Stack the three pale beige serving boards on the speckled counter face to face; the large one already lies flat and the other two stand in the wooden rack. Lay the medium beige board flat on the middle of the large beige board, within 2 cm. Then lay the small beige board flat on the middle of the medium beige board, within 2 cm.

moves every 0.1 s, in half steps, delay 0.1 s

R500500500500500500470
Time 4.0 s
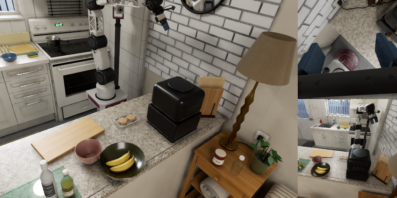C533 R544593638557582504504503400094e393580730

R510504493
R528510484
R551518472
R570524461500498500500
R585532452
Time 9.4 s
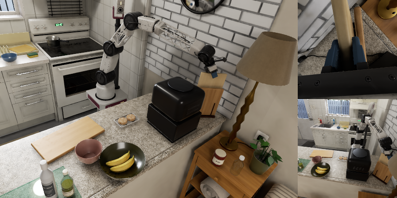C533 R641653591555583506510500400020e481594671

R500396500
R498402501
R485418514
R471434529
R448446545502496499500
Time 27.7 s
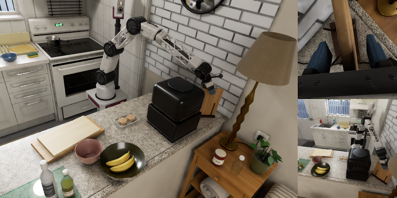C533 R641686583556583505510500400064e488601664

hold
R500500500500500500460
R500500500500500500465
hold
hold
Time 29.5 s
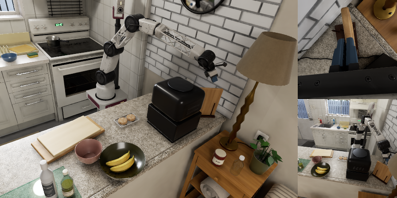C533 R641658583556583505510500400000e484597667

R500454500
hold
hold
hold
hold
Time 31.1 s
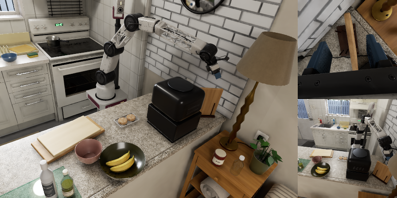C533 R641653583556583505510500400064e484597667

R496566501
R494582499
R494594499
R496590501
R498574501
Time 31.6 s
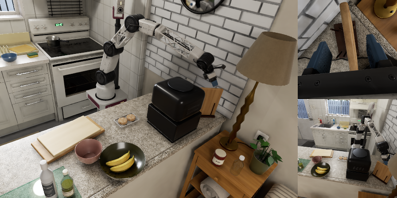C533 R640673583556583505510500400064e485599666

R503558501
R506540501
R506534501
R504520499
hold
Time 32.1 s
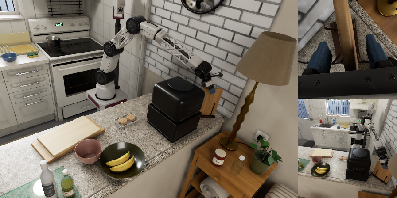C533 R641686584556583505510500400064e488601664

R500498500
R498498501500500500460
R500500500500500500460
R500500500500500500460
R500500500
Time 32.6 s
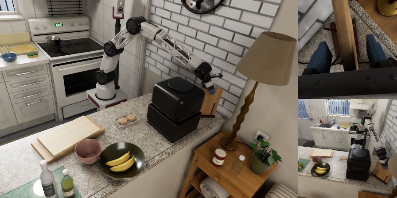C533 R641686584556583505510500400064e488601664

hold
R500500500500500500460
R500500500500500500462
hold
hold
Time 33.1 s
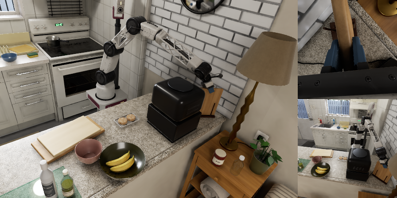C533 R641686584556583505510500400020e488601664

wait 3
R500484500
R500464500
R500434500
R500414500
R500398500
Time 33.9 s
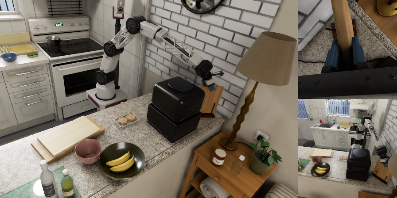C533 R641677584555583505510500400020e486599665

R500394500
R500396500
R498400504
R487416520499498498500
R475428542502496499500
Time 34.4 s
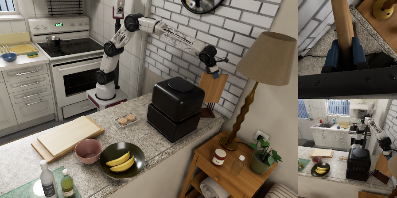C533 R641651584555583505510500400020e482596668

R459438562502494499500
R447446573500492500500
R436450578500492500500
R428458576503494501500
R418462572503494501500
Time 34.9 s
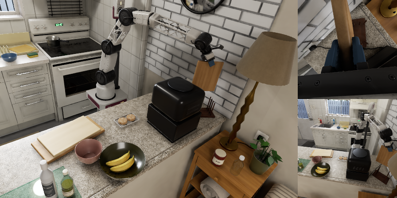C533 R628637602555583510516501401020e465587681

R411466565500494500500
R406470557500496500500
R400474548503498501500
R396478539
R393480529
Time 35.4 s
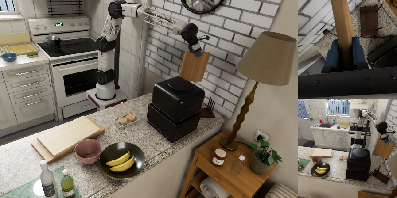C533 R603629618554583513519503402020e441580696

R389484520500502500500
R387488509503504501500
R387492499503506501500
R388494489503506501500
R388496482500508500500
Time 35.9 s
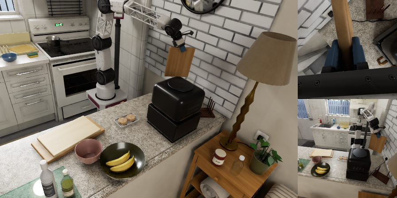C533 R574626621555583513516505401020e419578710

R388500475500510500500
R390502467503512501500
R393504460503514501500
R394506454503516501500
R395508452503516501500
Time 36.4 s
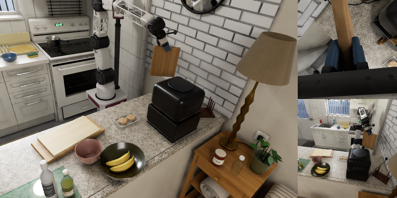C533 R545627613556583508506506400020e407579722

R399510447502518499500
R401512443500518500500
R402512442503518501500
R403514439503520501500
R405514435502520499500
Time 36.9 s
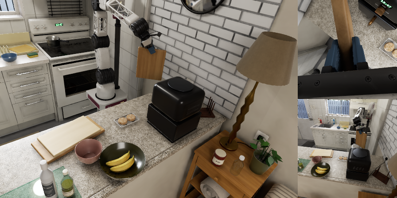C533 R518630599556583501490508401020e406580731

R406514432502520499500
R408516431503520501500
R409518430503520501500
R411518426502518499500
R413520425502518499500
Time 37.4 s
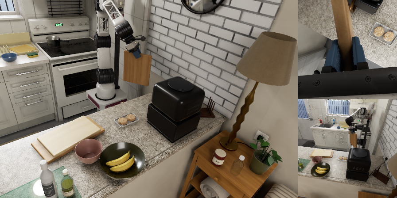C533 R494635582556583492473509404020e411580731

R413522425503518501500
R415524424503518501500
R415524421502518499500
R415524421502518499500
R417528420503516498500
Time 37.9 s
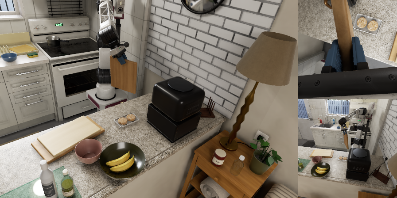C533 R472641562554582484458511410020e417579721

R420528421503516498500
R420530421502514499500
R420530421502514499500
R422534420504514499500
R423534419502512499500
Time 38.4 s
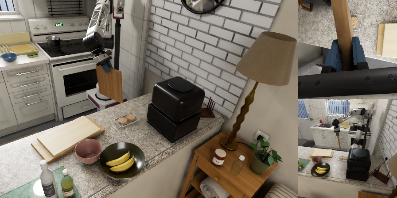C533 R451649542553582479447513416020e419579704

R429536424502510499500
R437532433502508499500
R453524450502506499500
R468518466502506499500
R484508482
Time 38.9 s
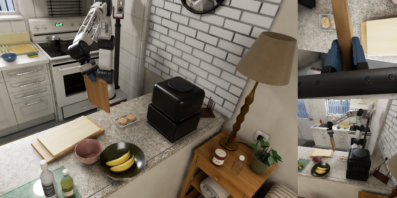C533 R435657525552582476441514421020e418581689

hold
hold
hold
R486502485
R471510466502502499500
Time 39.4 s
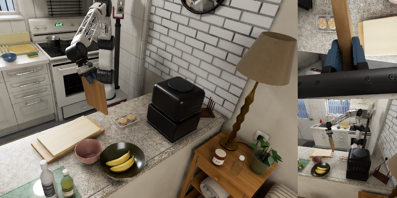C533 R433658523552582475440514421020e417581687

R456524450502504499500
R447536441502506499500
R452554445502506499500
R463566457502506499500
R478562476
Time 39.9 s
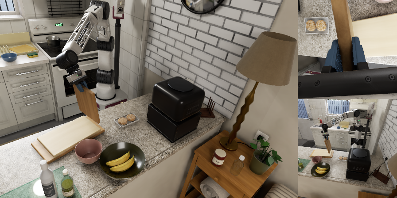C533 R422670509551582474437515424020e414584671

R490552492502502499500
R494538494503500498500
R491526489507500496500
R478516474514500489500
R465512461520500482500
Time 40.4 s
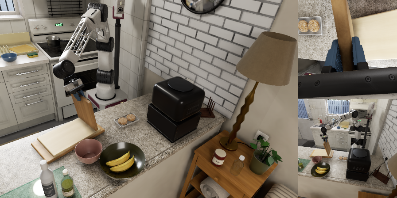C533 R418680505554581478437522426020e412587662

R456516450525500479500
R455522446528502477500
R455528446529502474500
R456534447529500474500
R456538450527500475500
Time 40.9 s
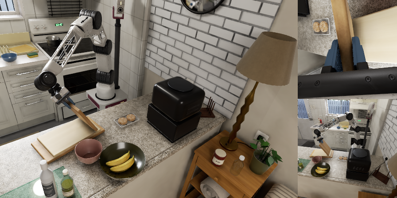C533 R407687492571570498445554436020e403598636

R458542451530500476500
R461546454530500476500
R464550456529500474500
R468552461527502475500
R472552468526502478500
